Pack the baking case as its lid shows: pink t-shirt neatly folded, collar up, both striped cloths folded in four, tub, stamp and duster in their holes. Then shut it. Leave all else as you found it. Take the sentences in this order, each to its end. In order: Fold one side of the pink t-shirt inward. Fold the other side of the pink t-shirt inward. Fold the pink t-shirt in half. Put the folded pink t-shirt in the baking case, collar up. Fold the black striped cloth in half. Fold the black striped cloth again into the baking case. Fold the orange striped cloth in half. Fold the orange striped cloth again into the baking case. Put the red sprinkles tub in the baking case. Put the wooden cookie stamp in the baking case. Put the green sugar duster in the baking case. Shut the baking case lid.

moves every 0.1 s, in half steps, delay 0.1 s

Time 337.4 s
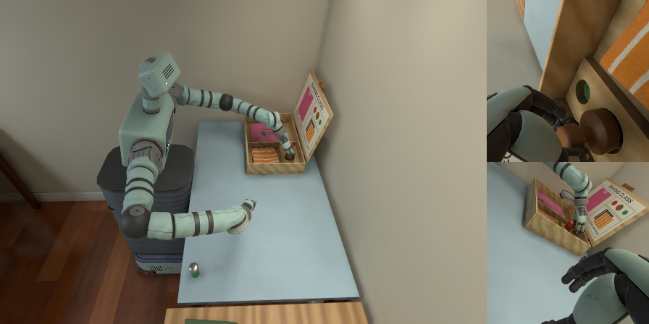C544 R508721408503597522548479585047t513509605i518570605m503569605e428665362 L568742523550583525469490595022t513478604i518444605m503443605e481703577

L497504500
L497506500501500498500
L497506500
L497504500
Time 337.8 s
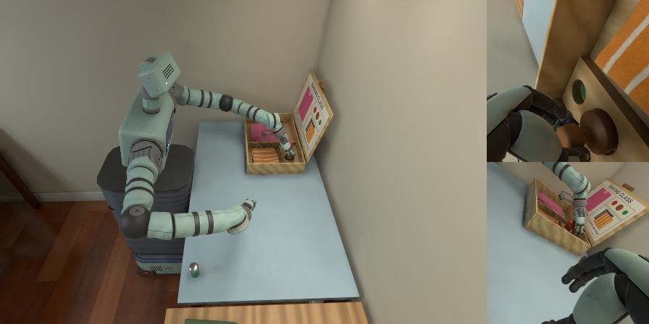C544 R508721408503597522548479585047t513509605i518570605m503569605e428665362 L568744523550583525469490595022t513478604i518444605m503443605e481704577

L496504502
L496506502
L499506502
L499502502
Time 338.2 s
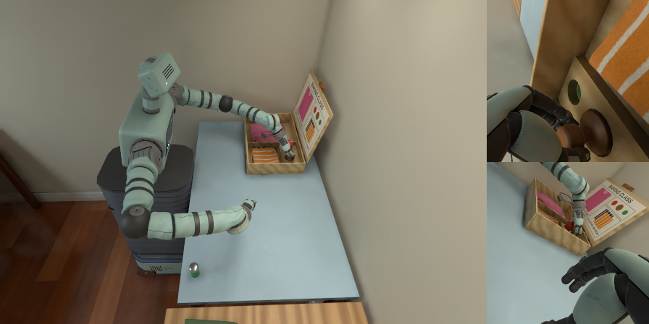C544 R508721408503597522548479585047t513509605i518570605m503569605e428665362 L568746523551582525469490595022t513478604i518444605m503443605e481705577

hold
L498500503
hold
hold
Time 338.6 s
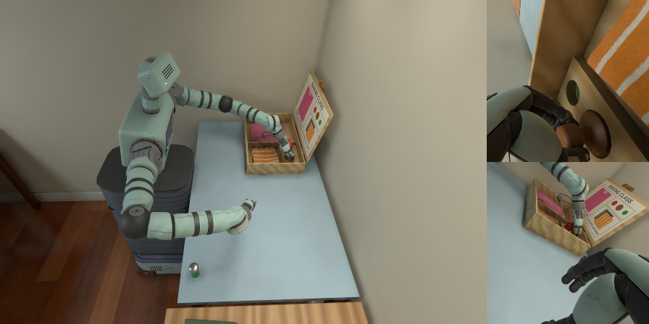C544 R508721408503597522548479585047t513509605i518570605m503569605e428665361 L568746523551582525469490595021t512477604i518444605m503443605e481705576

Lt500494499i499504499m501502499
Lt501500500i500499500m500501500
Lt500501500m500499500
Lt500502500i500498500m500498500
Lt500502500i500498500m500497500
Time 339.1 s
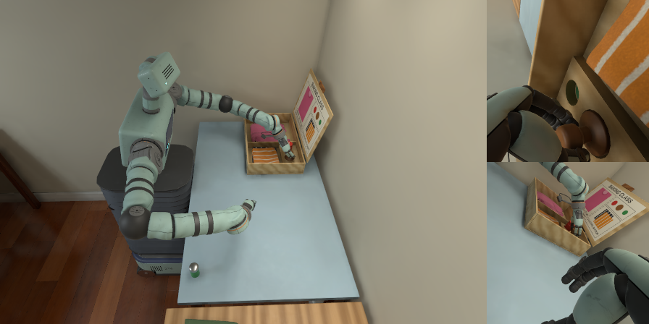C544 R508721408503597522548479585047t513509605i518570605m503569605e428665361 L568746523551582526469490595023t512479604i518443605m503442605e481705576

Lt500503500i500497500m500497500
Lt500505500i500494500m500495500
Lt501505500m500497500
hold
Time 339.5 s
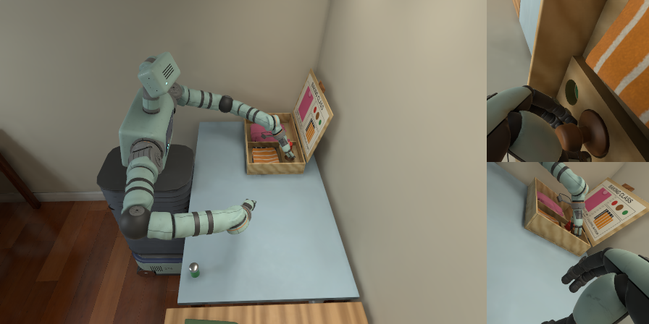C544 R508721408503597522548479585047t513509605i518570605m503569605e428665362 L568746523551582525469490595032t512482604i518439605m503438605e481705577

hold
Lm500499500
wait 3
L497494500
L497488500
